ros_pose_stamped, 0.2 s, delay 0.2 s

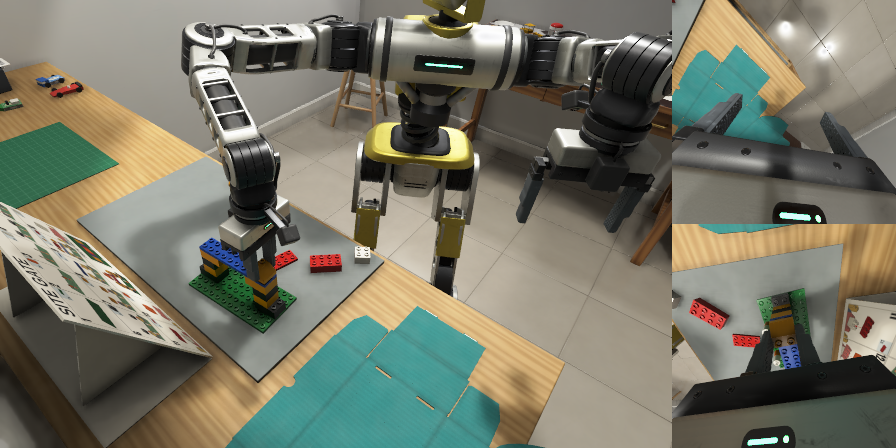R 508 -288 120, 0 0 -100, 89 -45 0, 30. L 499 157 286, 0 0 -100, 0 100 0, 110. Base. Camera 991 -116 661, -75 -7 -66, -13 99 3
right_pose: {position: {x: 0.5080, y: -0.2882, z: 0.1203}, orientation: {x: 0.852, y: 0.523, z: -0.002, w: 0.000}}
right_gripper: {position: 0.0305}
left_pose: {position: {x: 0.4990, y: 0.1572, z: 0.2863}, orientation: {x: 0.000, y: 1.000, z: 0.000, w: 0.000}}
left_gripper: {position: 0.1100}
base: {forward: 0.0000, left: 0.0000, turn_left: 0.000}

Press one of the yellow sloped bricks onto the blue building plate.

right_pose: {position: {x: 0.5072, y: -0.2887, z: 0.1042}, orientation: {x: 0.852, y: 0.523, z: -0.001, w: 0.001}}
right_gripper: {position: 0.0000}
left_pose: {position: {x: 0.4993, y: 0.1570, z: 0.2860}, orientation: {x: 0.000, y: 1.000, z: 0.000, w: 0.000}}
